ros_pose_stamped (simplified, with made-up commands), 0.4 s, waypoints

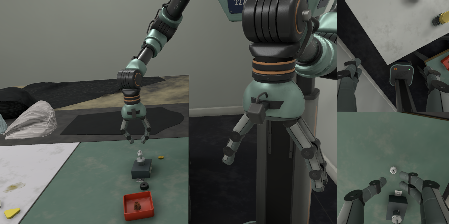R 253 -440 69, 0 0 -100, -70 72 0, 25, tips 0 -22 146, 12 21 147, -12 21 147. L 591 188 289, 0 0 -100, 0 -100 0, 126, tips 0 75 145, 12 -74 147, -12 -74 147. Camera 1042 343 557, -74 -58 -33, -59 80 -8
right_pose: {position: {x: 0.2534, y: -0.4397, z: 0.0691}, orientation: {x: -0.376, y: 0.927, z: 0.001, w: 0.000}}
right_gripper: {position: 0.0253}
right_thumb: {thumb_x: 0.0000, thumb_y: -0.0218, thumb_z: 0.1456}
right_index: {index_x: 0.0115, index_y: 0.0206, index_z: 0.1465}
right_middle: {middle_x: -0.0115, middle_y: 0.0206, middle_z: 0.1469}
left_pose: {position: {x: 0.5912, y: 0.1877, z: 0.2889}, orientation: {x: -1.000, y: 0.000, z: 0.001, w: 0.000}}
left_gripper: {position: 0.1261}
left_thumb: {thumb_x: 0.0000, thumb_y: 0.0751, thumb_z: 0.1454}
left_index: {index_x: 0.0115, index_y: -0.0741, index_z: 0.1465}
left_middle: {middle_x: -0.0115, middle_y: -0.0741, middle_z: 0.1465}

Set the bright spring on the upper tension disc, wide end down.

right_pose: {position: {x: 0.2499, y: -0.4406, z: 0.0206}, orientation: {x: -0.383, y: 0.924, z: -0.002, w: 0.002}}
right_gripper: {position: 0.0251}
right_thumb: {thumb_x: 0.0000, thumb_y: -0.0212, thumb_z: 0.1455}
right_index: {index_x: 0.0115, index_y: 0.0207, index_z: 0.1465}
right_middle: {middle_x: -0.0115, middle_y: 0.0203, middle_z: 0.1468}
left_pose: {position: {x: 0.5916, y: 0.1884, z: 0.2886}, orientation: {x: -1.000, y: 0.000, z: 0.000, w: 0.000}}
